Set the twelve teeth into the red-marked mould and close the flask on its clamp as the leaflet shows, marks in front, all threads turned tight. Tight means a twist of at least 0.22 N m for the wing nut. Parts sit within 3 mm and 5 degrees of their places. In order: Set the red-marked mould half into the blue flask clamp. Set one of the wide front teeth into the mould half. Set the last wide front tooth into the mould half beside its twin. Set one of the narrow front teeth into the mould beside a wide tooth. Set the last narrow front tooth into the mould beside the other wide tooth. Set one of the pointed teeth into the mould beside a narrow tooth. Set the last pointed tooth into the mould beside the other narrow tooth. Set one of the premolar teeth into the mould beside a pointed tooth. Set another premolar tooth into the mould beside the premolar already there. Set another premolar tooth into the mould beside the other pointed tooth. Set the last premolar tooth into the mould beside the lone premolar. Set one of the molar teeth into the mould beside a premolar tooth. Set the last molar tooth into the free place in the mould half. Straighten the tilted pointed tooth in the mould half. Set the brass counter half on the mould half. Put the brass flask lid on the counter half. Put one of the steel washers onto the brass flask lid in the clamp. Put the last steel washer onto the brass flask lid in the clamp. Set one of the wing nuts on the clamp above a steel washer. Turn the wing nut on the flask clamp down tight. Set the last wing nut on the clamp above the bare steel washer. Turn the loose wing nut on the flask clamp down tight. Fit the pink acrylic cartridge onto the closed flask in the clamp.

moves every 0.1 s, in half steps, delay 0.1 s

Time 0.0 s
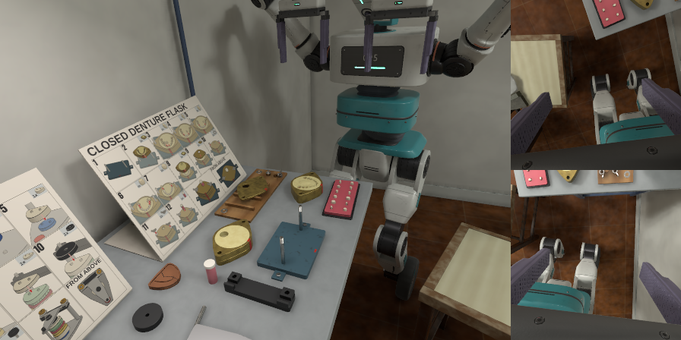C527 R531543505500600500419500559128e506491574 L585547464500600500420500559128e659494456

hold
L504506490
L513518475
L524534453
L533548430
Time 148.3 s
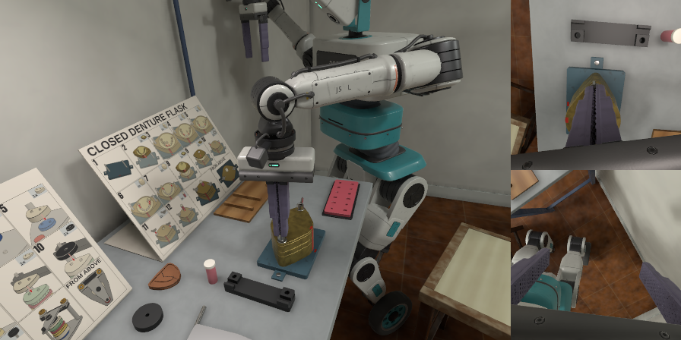C527 R495542545500600500458500591128e510500614 L503600374500600500413500549003e575531395

L500502500500614500500
L500500500500616500500e500502500
L500500500500616500500
L500498500500608500526
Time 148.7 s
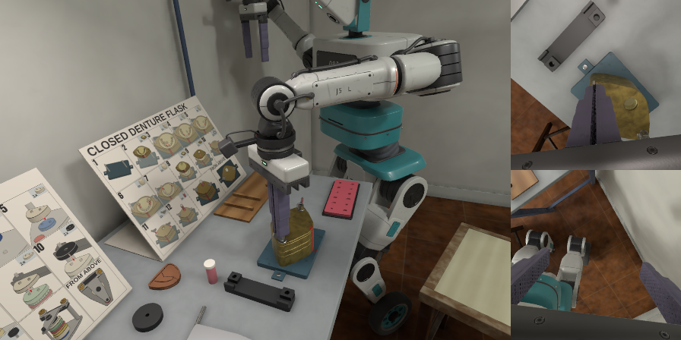C527 R495542545500600500458500591128e510500614 L502600374500600500481500598003e575532395

L500498500500568500500
hold
hold
hold
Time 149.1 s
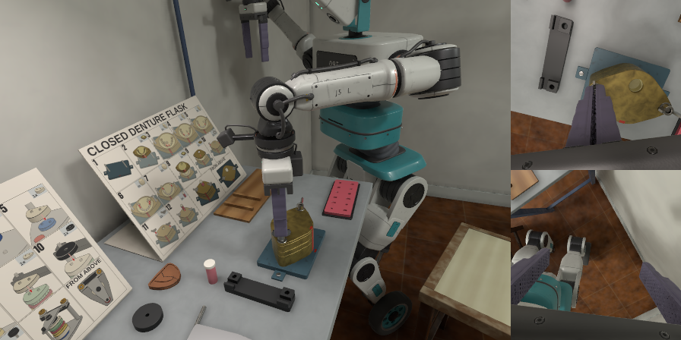C527 R495542545500600500458500591128e510500614 L502600374500600500501500600003e575533395

hold
hold
hold
L500500500500500500510
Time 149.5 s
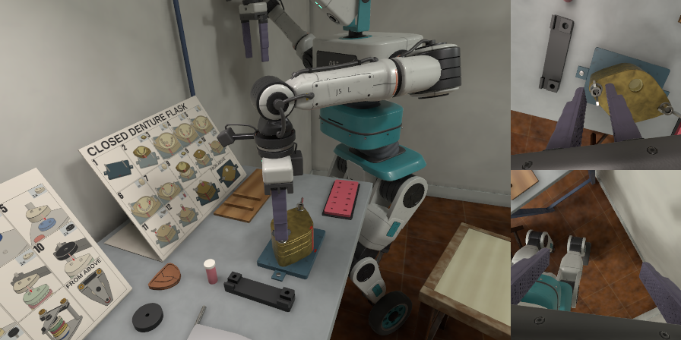C527 R495542545500600500458500591128e510500614 L502600374500600500501500600037e575533395

L500500494
L505500486
L519502487500492500500
L531502489500482500500
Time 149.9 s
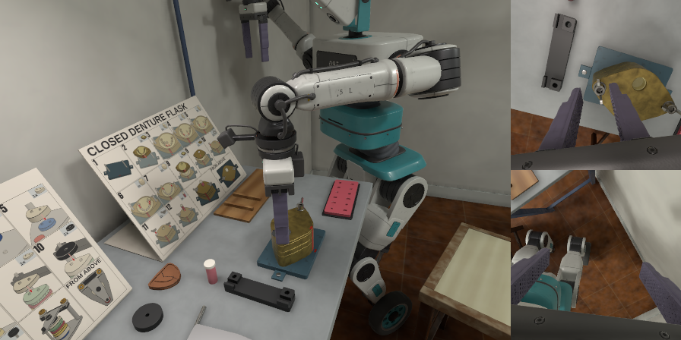C527 R495542545500600500458500591128e510500614 L505600372500600500496500600039e576533394

L531500485500478500500
L525500481500478500500
L511500479500478500500
L499500474498478498500e488492507
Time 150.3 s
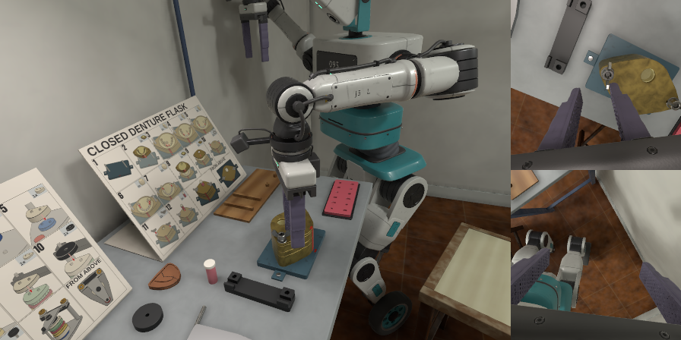C527 R495542545500600500458500591128e510500614 L509600369499600501482499598040e581534393

L487500473498478498500
L475500479500478500500
L469500486500478502500
L464500490498476502500
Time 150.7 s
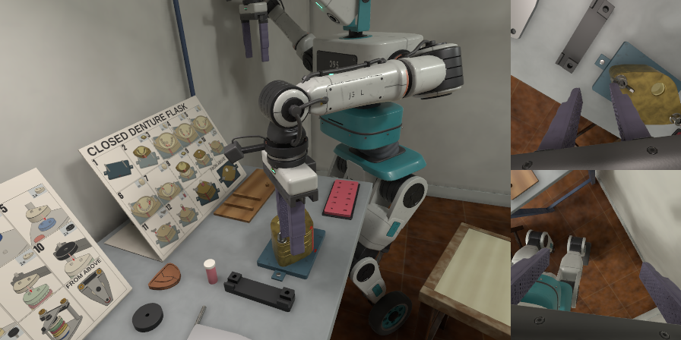C527 R495542545500600500458500591128e510500614 L504600364500600501464499593039e573533395

L468502502498476500500
L477502515498478500500
L489500521500478502500
L499500530500478502500
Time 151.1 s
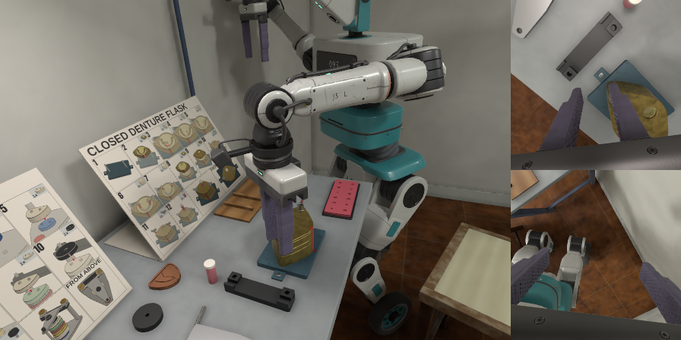C527 R495542544500600500458500591128e510500614 L501601367500600500448500585038e569534397

L512500535500478500500
L522498535502480500500
L533498530502480500500
L539500524502478500500
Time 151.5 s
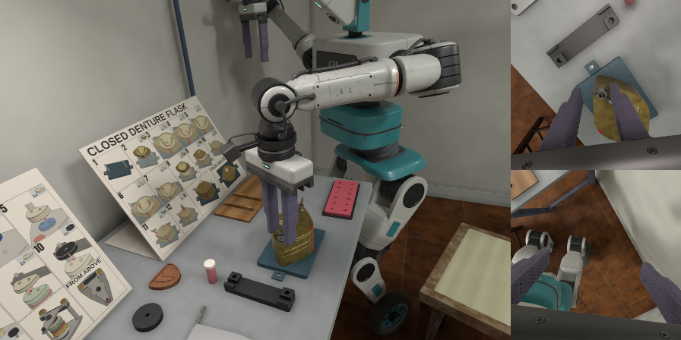C527 R495542545500600500458500591128e510500614 L506600374500600499435500576039e577532394

L537500512502478500500e541494488
L532500500502478498500e530494493
L523500487500478498500e518496497
L517502479500478498500
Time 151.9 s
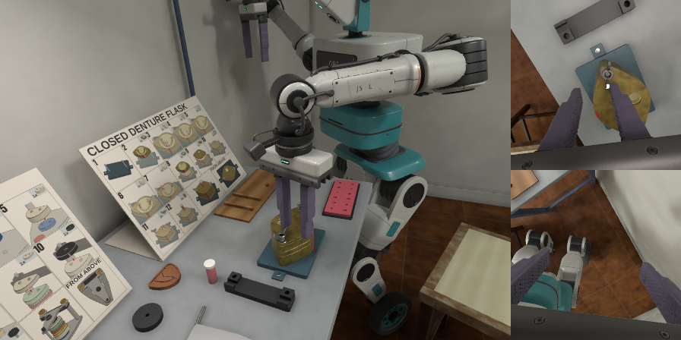C527 R495542545500600500458500591128e510500614 L511600373499600500423500564039e584531392

L507502470500478500500
L496502466500478500500
L485500469500478498500
L479500469498478500500
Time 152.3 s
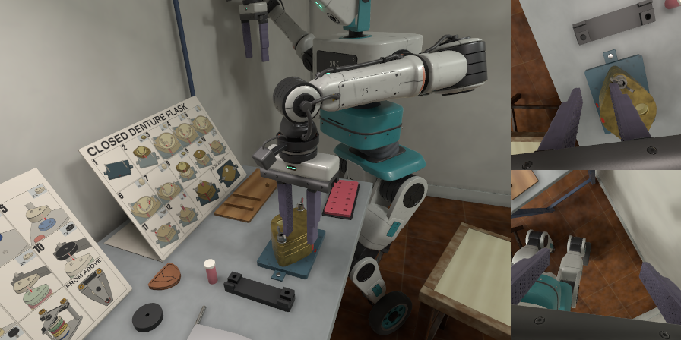C527 R495542545500600500458500591128e510500614 L510600368500600501413500550039e581532393

L473502471496476502500
L472502497498476500500
L475498513498476500500
L479498523498478502500
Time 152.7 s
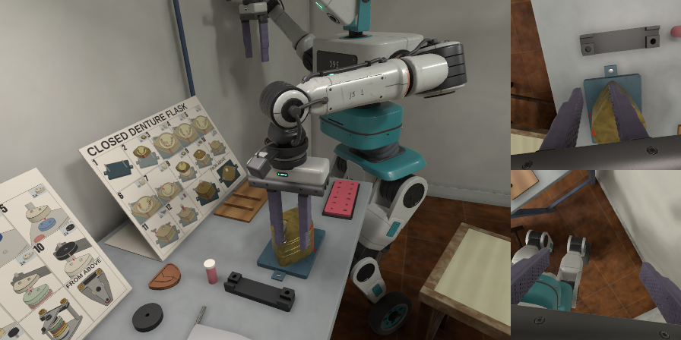C527 R495542545500600500458500591128e510500614 L506601367501600500406501534038e575532395

L486500533500480502500
L496500540500480502500
L506498544500478502500e522484495
L516498543502478500500
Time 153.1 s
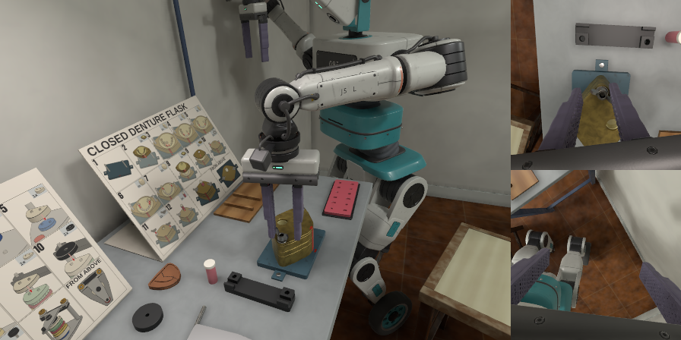C527 R495542544500600500458500591128e510500614 L505601375500600499402500520039e578530394

L521500531502478500500
L525502519502480500500
L528502505502480498500
L526500493502478498500
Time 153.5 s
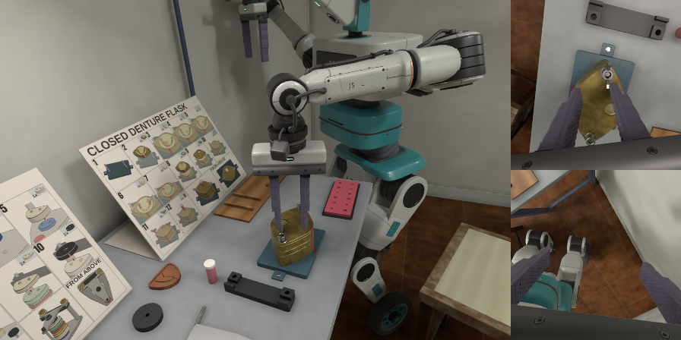C527 R495542545500600500458500591128e510500614 L509601379499600500400499504040e584529393

L523500481500478498500
L515500471500478498500
L508502466500478500500
L502502462498476500500
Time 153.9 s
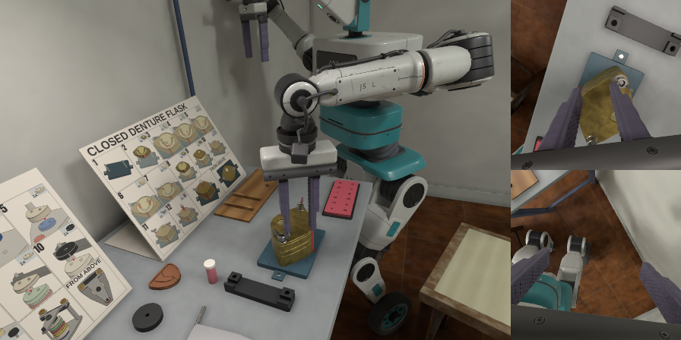C527 R495543545500600500458500591128e510500614 L512601374500600500401500485039e585530392

L496502460498474498500
L481500481500478500500
L474500497498478500500
L470500507498478500500e471490513
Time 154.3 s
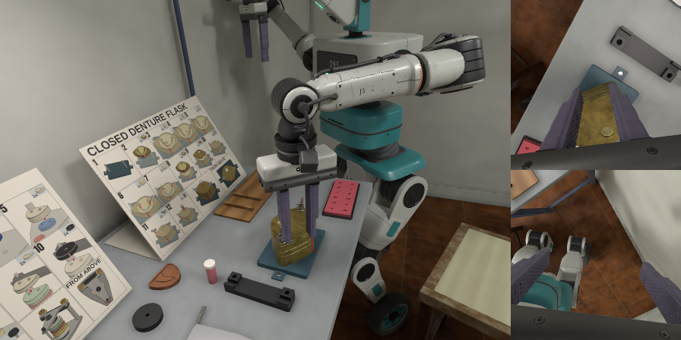C527 R495542545500600500458500591128e510500614 L509601371500600500405501468038e581530393

L469500519498478500500
L471498529498478502500
L476498539500480502500
L484498543502480502500
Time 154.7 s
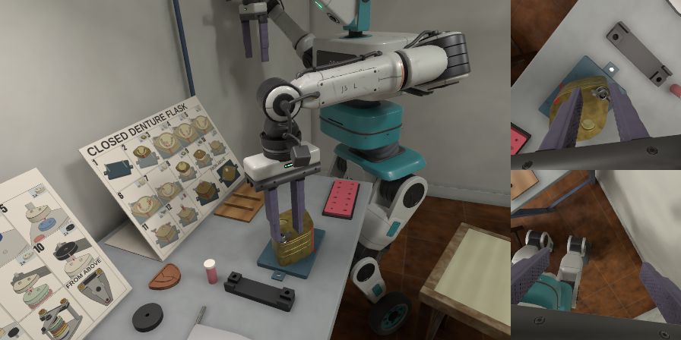C527 R495542544500600500458500591128e510500614 L504601376500600499411500454039e576529395

L496500540500480500500
L507500530500478500500
L517502521502478500500
L523500511502478500500e527508489
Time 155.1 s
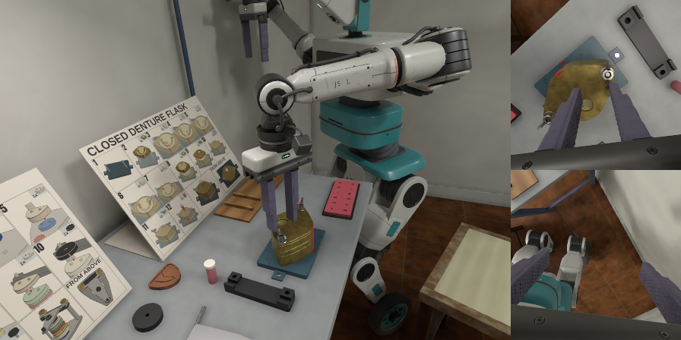C527 R495542545500600500458500591128e510500614 L504601382500600499420499440040e579527395

L530500499500478500500
L531502487500478498500
L525500477502478498500
L524502469500478498500
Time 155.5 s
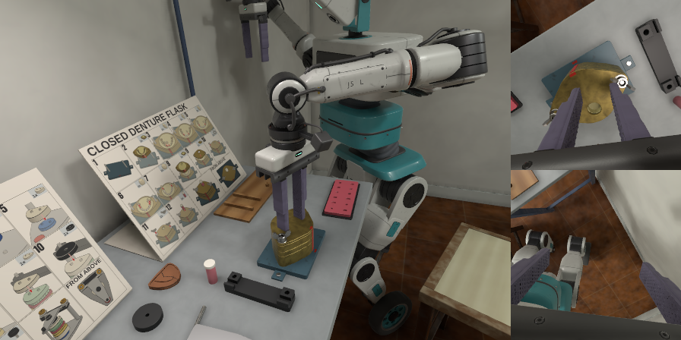C527 R495543545500600500458500591128e510500614 L510601380500600500433500426038e584529393

L518502467500476498500
L499500474500478500500
L483500481498478500500
L473500487498478500500
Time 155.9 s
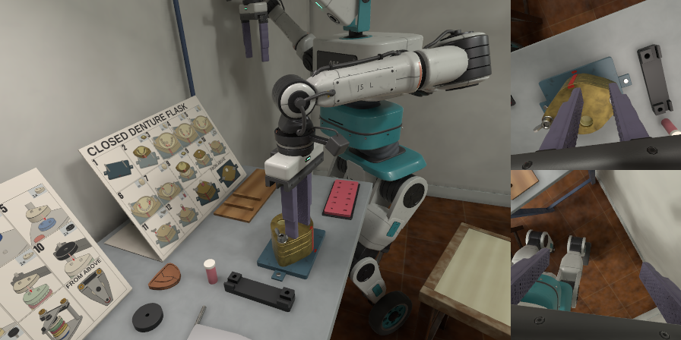C527 R495542545500600500458500591128e510500614 L510601375500600500444500417038e583529393

L464500496500478500500
L462500504500480500484
L470500499498488502500
L480500493498498502462
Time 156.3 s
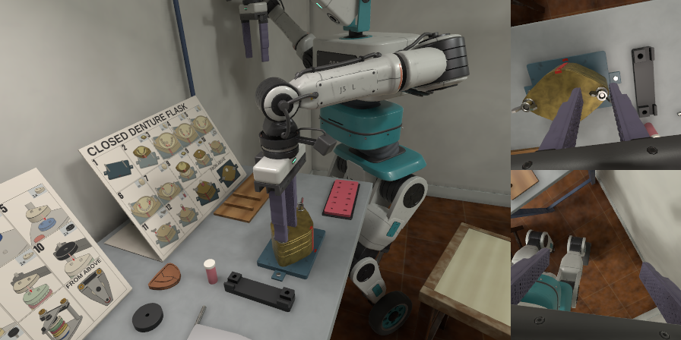C527 R495542545500600500458500591128e510500614 L503601375500600500457500410039e575530395

L494500492500500500500
hold
hold
hold
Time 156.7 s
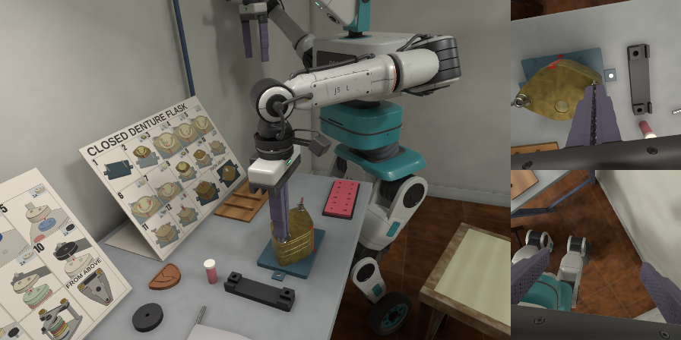C527 R495542545500600500458500591128e510500614 L503601374501600500457500410003e574530396

hold
hold
hold
L498500500500532502500
L498500500500562502500e502500498
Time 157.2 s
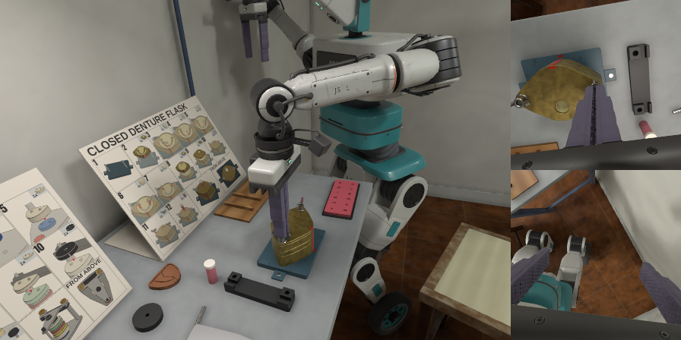C527 R495542545500600500458500591128e510500614 L503601374500600500442500418003e574531396

L500500500500572500500
L500500500500574500500
L500500500500574500500
L500500500500574500500e500502500
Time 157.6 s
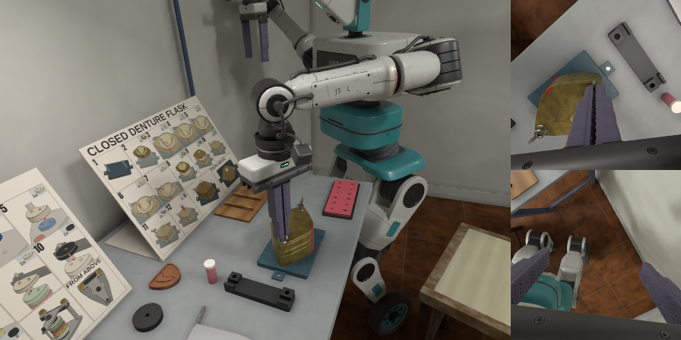C527 R495542545500600500458500591128e510500614 L503601374500600500411500455003e575531395

L500500500500574500500
L500500500500572500500
L500500500500564500500
L500500500500556500500
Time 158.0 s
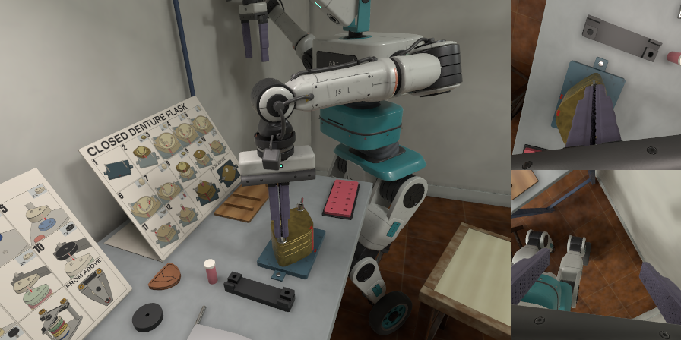C527 R495542545500600500458500591128e510500614 L503601374500600500400500506003e575532395

L500500500500550500500e498498500
L500500500500548500500
L500500500500538500500
L500500500500526500500
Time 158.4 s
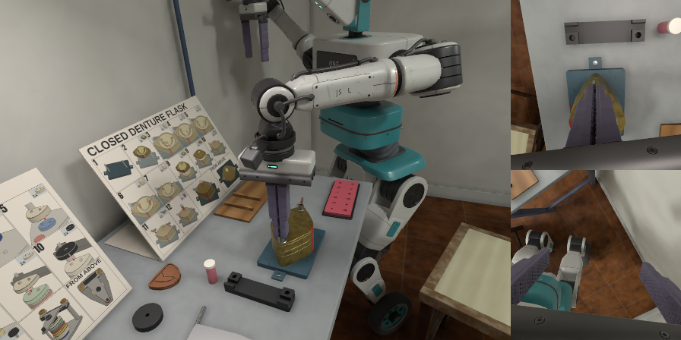C527 R495542545500600500458500591128e510500614 L503601374500600500407500538004e575533395

L500500500500520500500
L500500500500520500500
L500500500500520500500
L500500500500518500500
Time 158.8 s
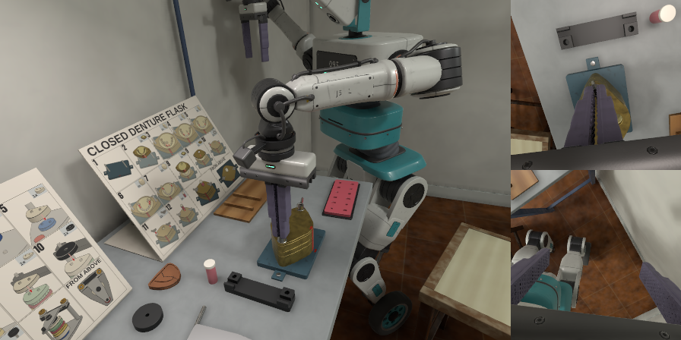C527 R495542545500600500458500591128e510500614 L503601374500600500414500551005e575533395

L500500500500512500500
hold
hold
L500500500500504500514
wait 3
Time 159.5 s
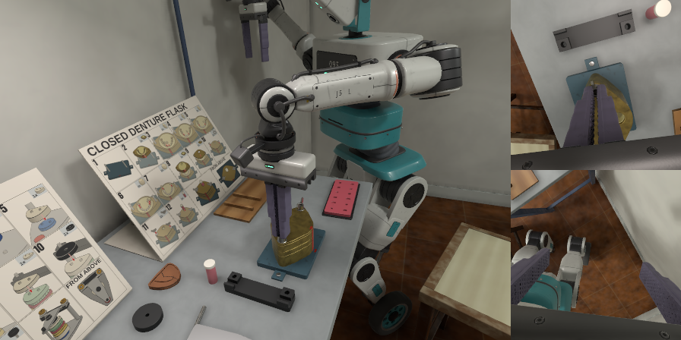C527 R495542545500600500458500591128e510500614 L503601374500600500415500553011e575533395

hold
hold
L498490500
L494474500498502500500
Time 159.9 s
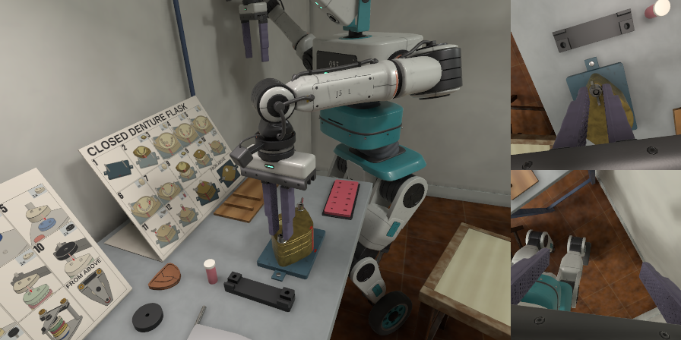C527 R495542545500600500458500591128e510500614 L502600374500600500416500554020e575533395

L466470494492508506520
L425480484479516513500e461486522
L391492475471520521500e449492528
L373500472469524527500e447506527
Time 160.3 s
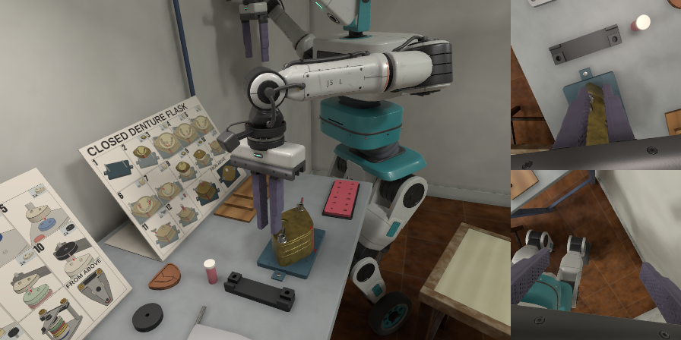C527 R495542545500600500458500591128e510500614 L488596371490599487422500562022e567531399

L381520474471524527500e455520522
L401542479475520523500
L433552487483514515500
L466546492492506510500
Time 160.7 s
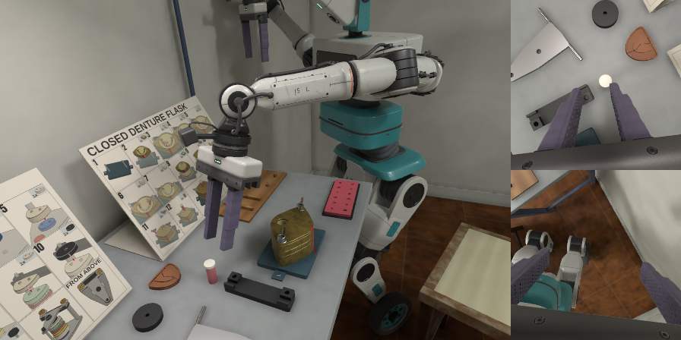C527 R495542545500600500458500591128e510500614 L468602367473593474431501573040e558537404

L490532496
hold
L500504500
hold
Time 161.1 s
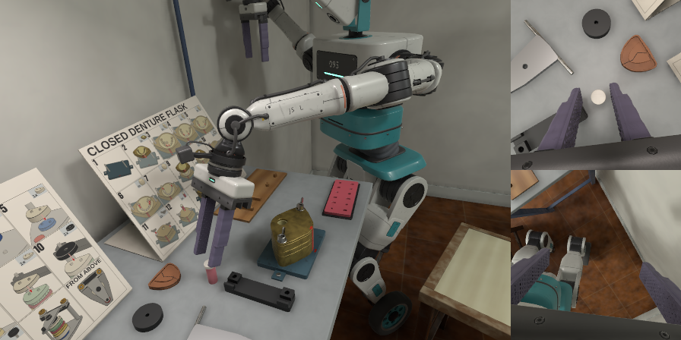C527 R495542545500600500458500591128e510500614 L465607366470591472432500574040e558539403

L500500500
L500508502
L500520504
L500530504
L500532502
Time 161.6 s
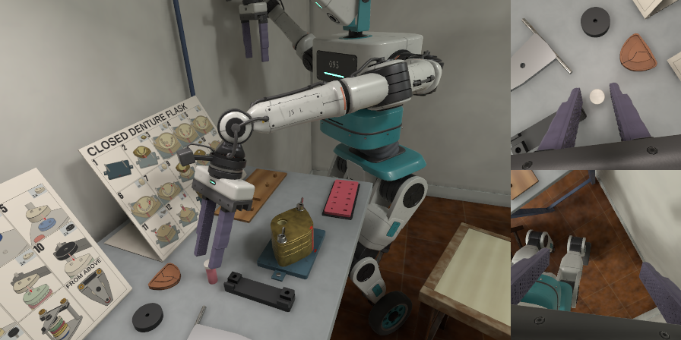C527 R495542545500600500458500591128e510500614 L465610367470591472432500574040e558541403

L500522500500500500460
L500510500
hold
hold
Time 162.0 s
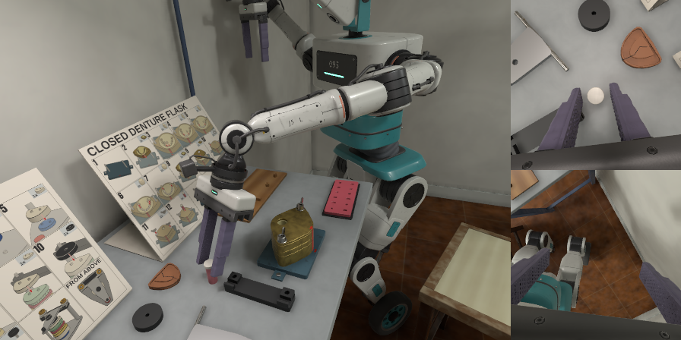C527 R495542545500600500458500591128e510500614 L465614367470591472432500574022e558542403

hold
hold
L500490500
L500472500
L506448502e510470498
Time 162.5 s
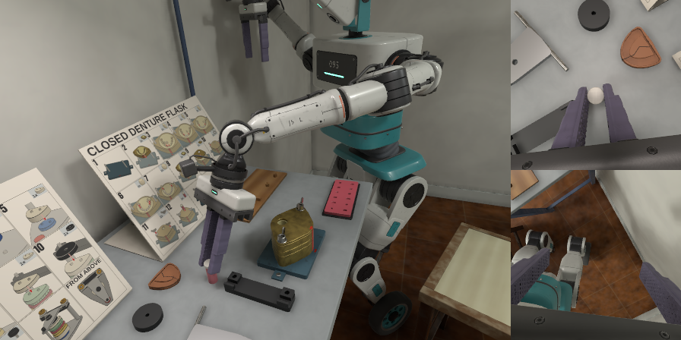C527 R495542545500600500458500591128e510500614 L465611367470591472432500574022e558541403

L516426509e522454495
L537420522
L568428539
L594450553
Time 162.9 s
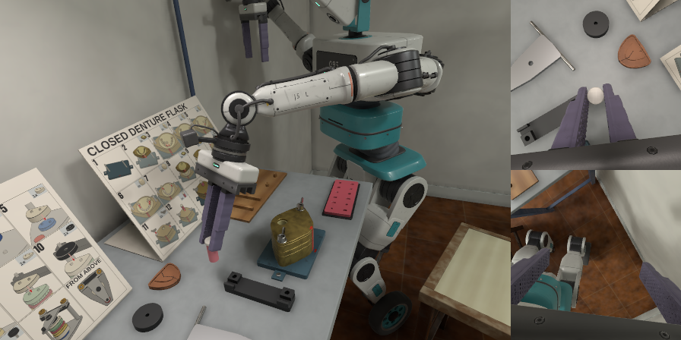C527 R495543545500600500458500591128e510500614 L471597370470591472432500574022e569530399

L605476559e606474465
L603496559e597488473
L595506555e585500480
L578510544
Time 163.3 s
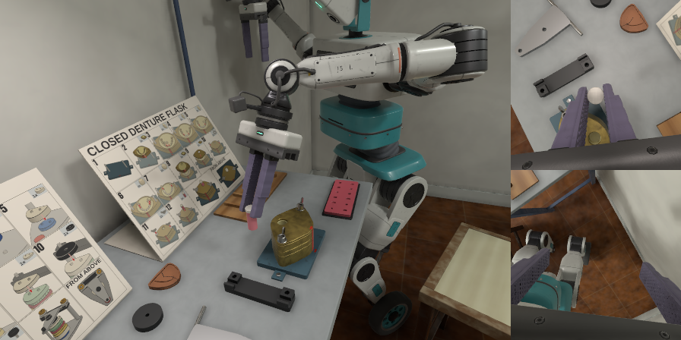C527 R495543545500600500458500591128e510500614 L495592384469591472433500574022e591527392

L553512531
L529512517
hold
hold
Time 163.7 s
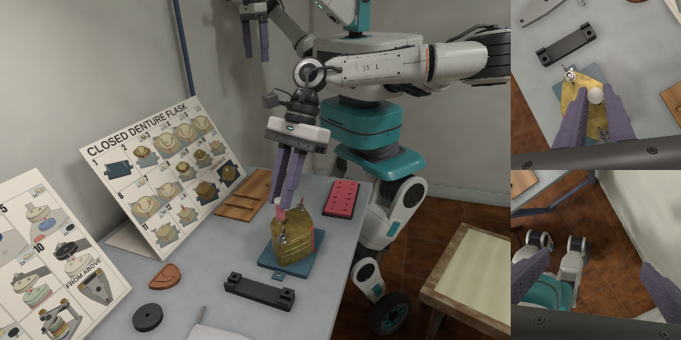C527 R495542545500600500458500591128e510500614 L503594389470591472432500574022e597529391

hold
L500508500
L502516502
L502518502
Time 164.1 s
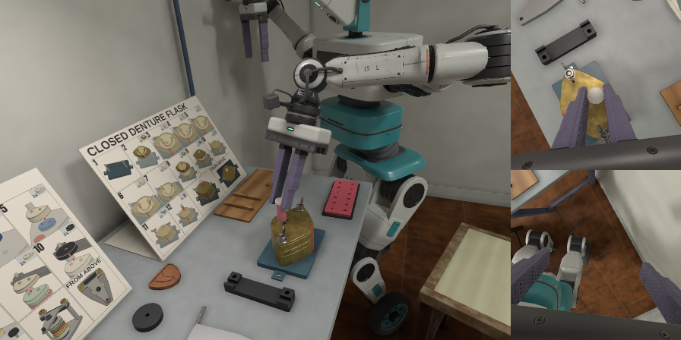C527 R495542545500600500458500591128e510500614 L503595389470591472432500574022e596529390

L500516500
hold
hold
L500500500
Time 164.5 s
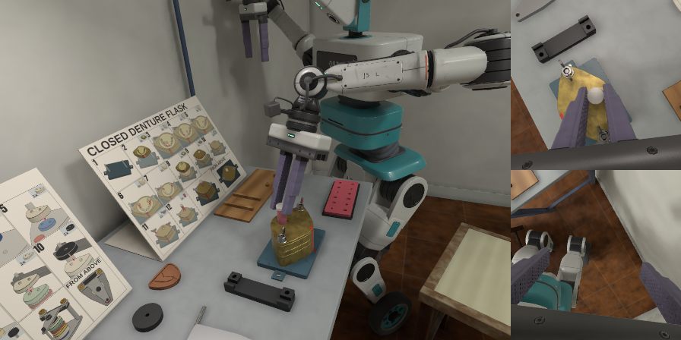C527 R495542545500600500458500591128e510500614 L503598389470591472432500574022e596530390

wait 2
L500504500
L500508500
L500510500
L500510500
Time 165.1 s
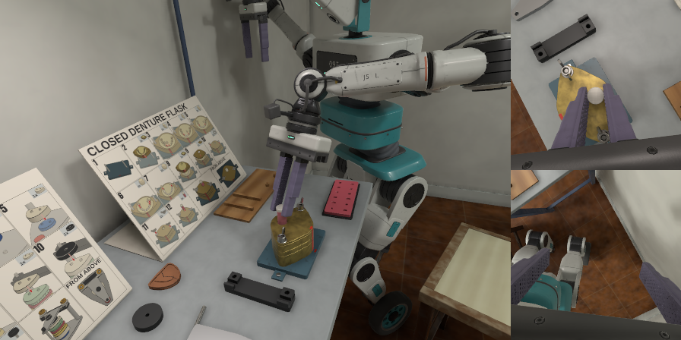C527 R495542545500600500458500591128e510500614 L503600389470591472432500574022e596531390

hold
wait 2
L500500500500500500518
hold
hold
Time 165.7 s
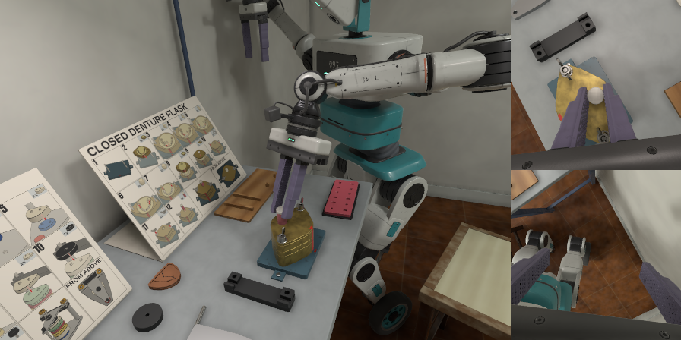C527 R495542545500600500458500591128e510500614 L503600389470591472432500574024e596531390

hold
hold
hold
L500490500
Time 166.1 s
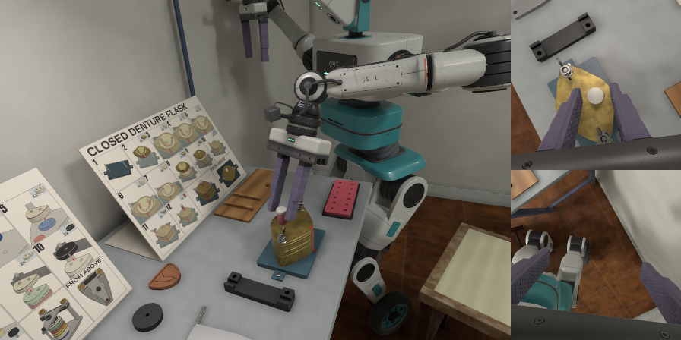C527 R495542545500600500458500591128e510500614 L503600389470591472432500574040e596531390

L500470500
L504444504e506476506
L509418514
L519410531
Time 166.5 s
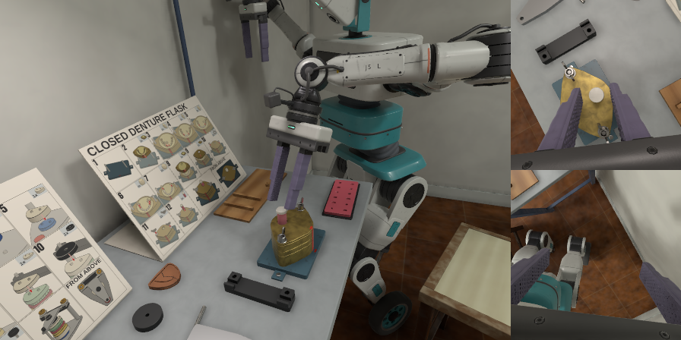C527 R495542545500600500458500591128e510500614 L504588390470591472432500574040e598527391

L532418552
L533436554
L526456541
L515478523
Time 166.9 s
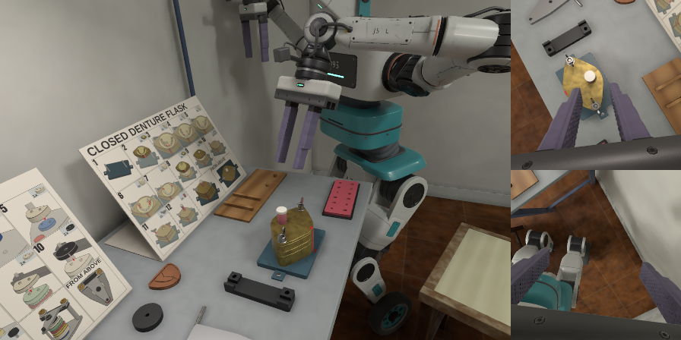C527 R495542545500600500458500591128e510500614 L511574400470591472433500574040e601522393

L506492508
hold
hold
hold
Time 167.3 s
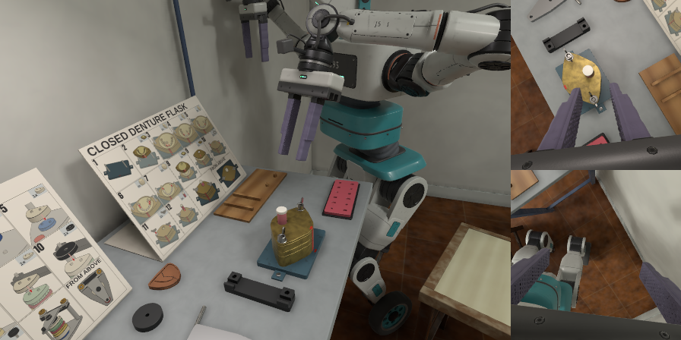C527 R495542545500600500458500591128e510500614 L511573401470591472432500574040e601522393

hold
hold
hold
hold
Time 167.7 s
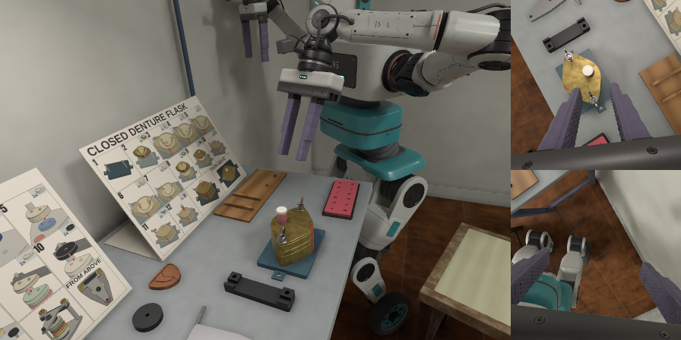C527 R495542545500600500458500591128e510500614 L511573401470591472432500574040e601522393

hold
hold
hold
hold
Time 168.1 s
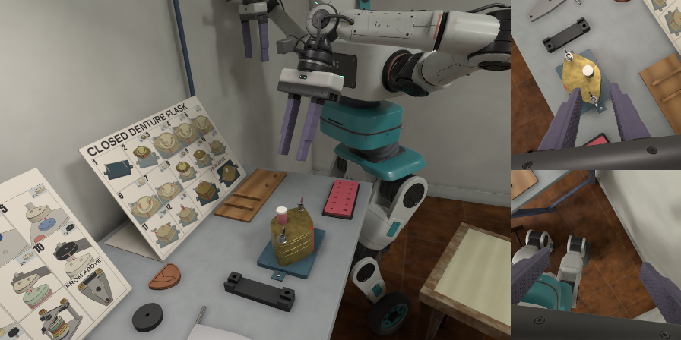C527 R495542545500600500458500591128e510500614 L511573401470591472432500574040e601522393

done
